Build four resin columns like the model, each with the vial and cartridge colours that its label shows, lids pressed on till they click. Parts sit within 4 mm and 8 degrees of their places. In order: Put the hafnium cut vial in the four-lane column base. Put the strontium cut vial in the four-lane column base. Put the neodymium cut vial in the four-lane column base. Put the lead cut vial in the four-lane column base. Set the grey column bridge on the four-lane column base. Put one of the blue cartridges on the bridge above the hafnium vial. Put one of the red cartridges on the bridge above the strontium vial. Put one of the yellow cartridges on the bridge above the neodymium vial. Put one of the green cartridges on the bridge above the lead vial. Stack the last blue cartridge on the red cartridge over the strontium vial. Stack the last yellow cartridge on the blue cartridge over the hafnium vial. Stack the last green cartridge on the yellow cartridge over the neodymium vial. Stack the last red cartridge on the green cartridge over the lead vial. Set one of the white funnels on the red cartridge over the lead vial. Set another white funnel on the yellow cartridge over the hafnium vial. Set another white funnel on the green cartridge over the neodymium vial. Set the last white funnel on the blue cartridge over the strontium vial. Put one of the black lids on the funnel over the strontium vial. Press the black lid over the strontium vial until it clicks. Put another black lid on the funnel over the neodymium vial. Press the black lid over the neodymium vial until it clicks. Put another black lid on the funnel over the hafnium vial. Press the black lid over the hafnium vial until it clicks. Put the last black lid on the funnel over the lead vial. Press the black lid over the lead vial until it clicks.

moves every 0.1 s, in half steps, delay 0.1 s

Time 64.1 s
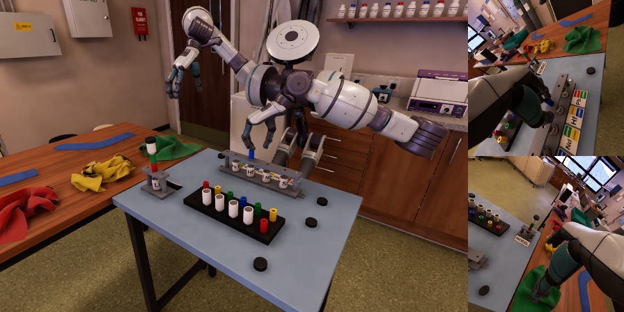C526 R451556509500600500441500419119t521486652i530630654m506630655e451488644 L524594464500600501599500517032t521468653i534416654m509416655e655577445

L497530499
L498532497i500498501
L498530497
Li500496502m501497502
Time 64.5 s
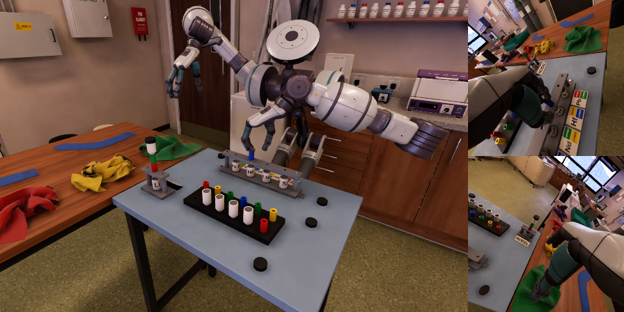C526 R452555509500600500441500419119t521486652i530630654m506630655e451488644 L523596464498600501599502517029t522468653i533419653m509418653e656578445

L501528497i501495502m501496502
Li501494502
Li501493502m500496502
L501526497m500495502
L501512497i501492502
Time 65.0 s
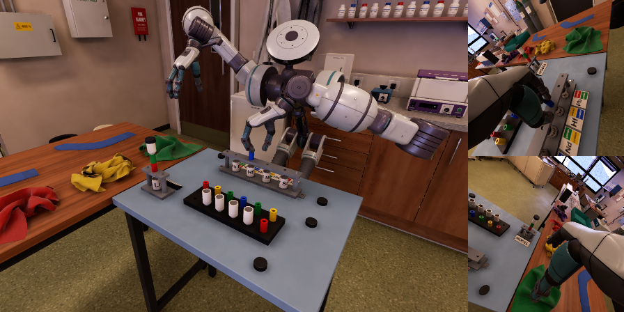C526 R452555509500600500441500419119t521486652i530630654m506630655e451488644 L523596464497600501598503517029t522468653i533419653m509418654e656579445

L498498497i502492503m500495503
L490484494e480484493
L479474487e472480491
L455482470i499503499m500502499e451490487
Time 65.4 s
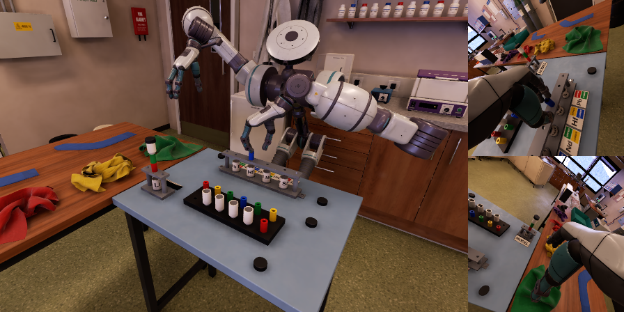C526 R451556509500600500441500419119t521486652i530630654m506630655e451488644 L522595464499600501599501517035t522468653i535412656m509413656e655577444

L432500454i499505498m500503498e434502485
L415518445e425510485
L411524441e424512488
L411530441498500501500m500501500e423514491
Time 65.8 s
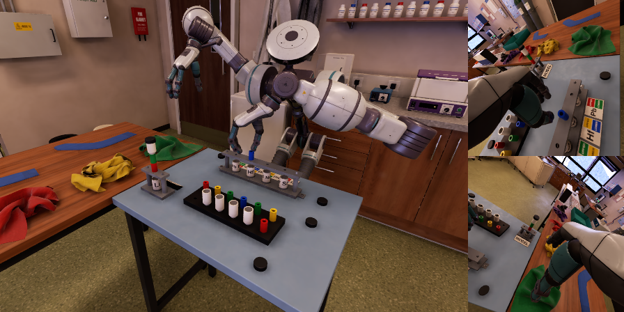C526 R451555509499600500441500419119t521486652i530630654m506630655e451488644 L509593455500600502599499517032t522468653i534416655m509415655e641577441

L413530441e427514493
L414536443e429518497
L417542444e428518500
L426552450e439522503
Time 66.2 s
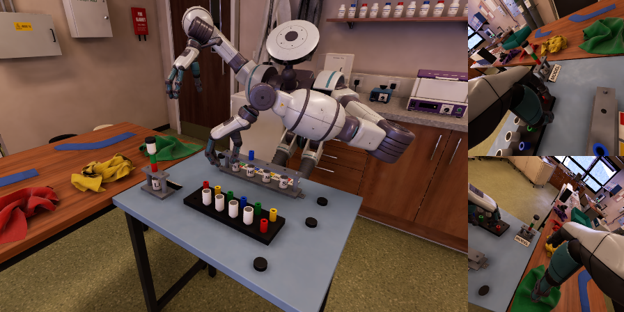C526 R451556509500600500441500419119t521486652i530630654m506630655e451488644 L490600442501600502599499517032t522468653i534416655m509416655e624580440

L439558459e452526505
L465558474e472528504
L485552490e495526503
L498536497
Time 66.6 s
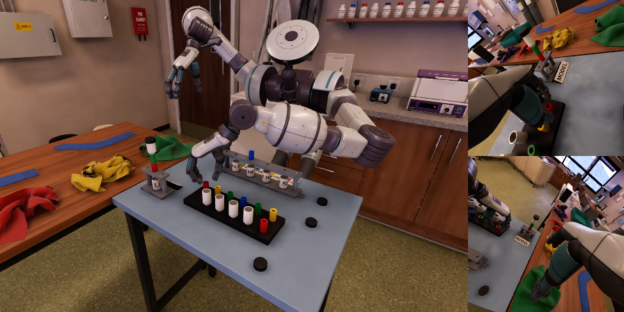C526 R451556509500600500441500419119t521486652i530630654m506630655e451488644 L477612433501600502599499517032t522468653i534416655m509416655e613585441

L502518499
L500506500
hold
hold
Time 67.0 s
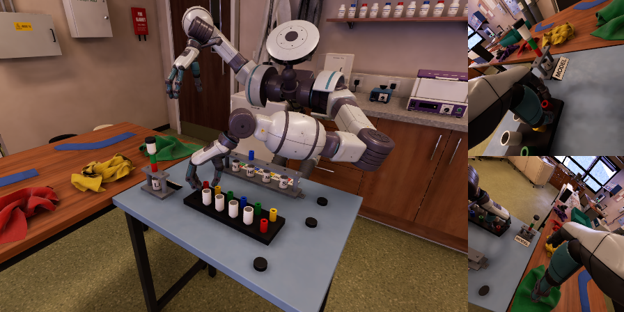C526 R451556509500600500441500419119t521486652i530630654m506630655e451488644 L477617433500600501599500517032t522468653i534416655m509416655e614587441

hold
hold
L500502500498500501500t500497500i500503500m500504500
L500504500t500496500i500505500m500505500
L500504500t500496500m500506500
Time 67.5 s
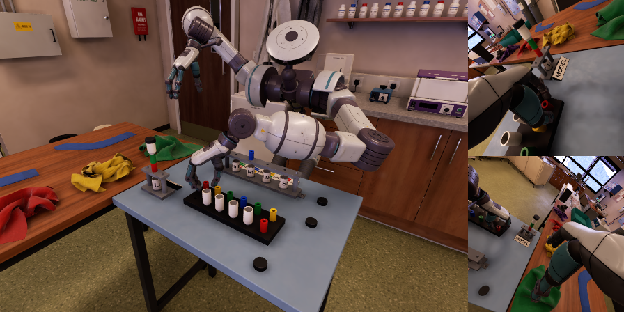C526 R451556509500600500441500419119t521486652i530630654m506630655e451488644 L477617433500600500599500517028t522467653i534418655m509418655e614588441

Lt500496500i500505500m500506500
Lt500496500i500505500m500506500
Lt500496500i500505500m500506500
Lt500496500i500505500m500506500
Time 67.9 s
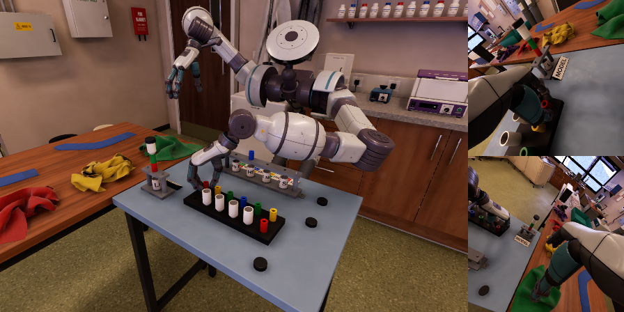C526 R451556509500600500441500419119t521486652i530630654m506630655e451488644 L477618433500600500599500517018t522462653i534423655m509425655e614588441

L500498500t499496500i500505500m500506500
L500488500t499501500i500506500m500500499
L500474500t500494498i499502499m499503498
L505456501t501487496i498503498m499506497
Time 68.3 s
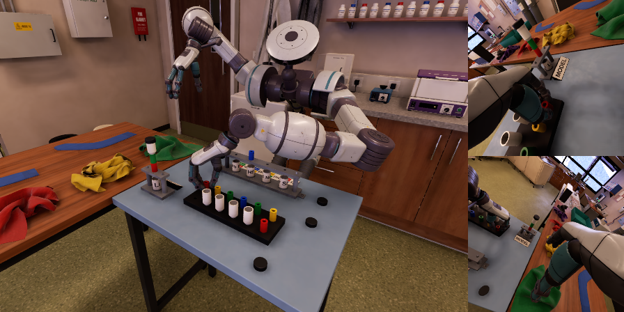C526 R451556509500600500441500419119t521486652i530630654m506630655e451488644 L477617433500600500599500517012t521462654i534428655m509429655e614587441

L515442503t502486496
L541440507t501488497i499505498e532470496
L566448511e560472496
L585458511i499507498m500506497
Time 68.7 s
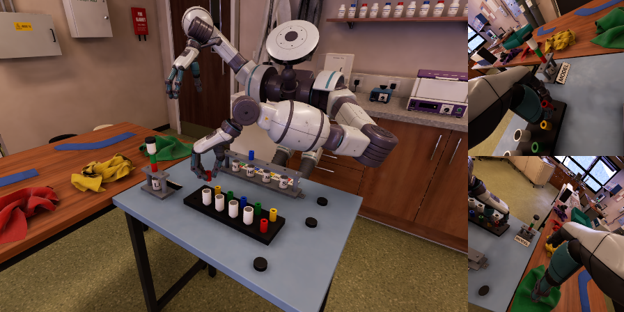C526 R451556509500600500441500419119t521486652i530630654m506630655e451488644 L481606434500600500599500517010t522459653i533427655m509430655e617582440

L595470513t501487496m500507497
L598478513t501485496i499508498
L598484515t502484495i499508497m499508497
L598488515e594494515
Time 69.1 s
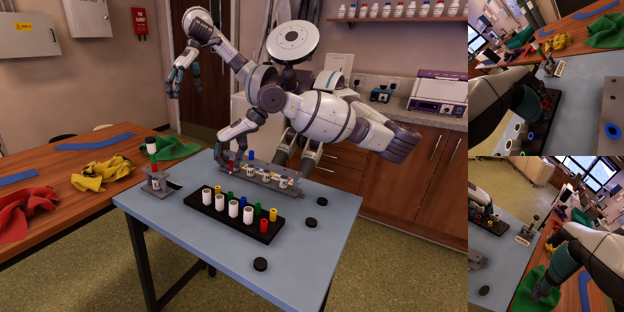C526 R451556509500600500441500419119t521486652i530630654m506630655e451488644 L503598437499600499599501517009t522459653i534428655m509430654e640580441

L600492514504500500500i498508497e597492521
L600494514e597492525
L600496514
L596498514
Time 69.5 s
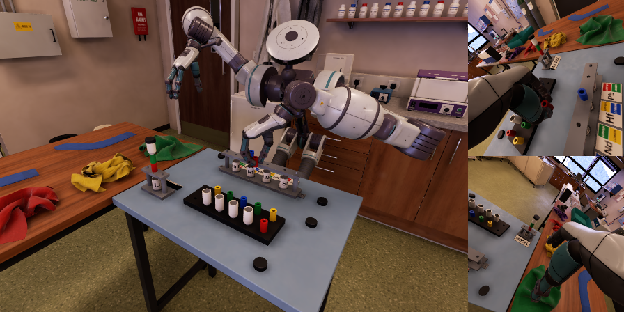C526 R451556509500600500441500419119t521486652i530630654m506630655e451488644 L525596440498600501599502517008t522458653i534428654m508431654e662578447

L590500513
L575500510
L558500508
L537502504
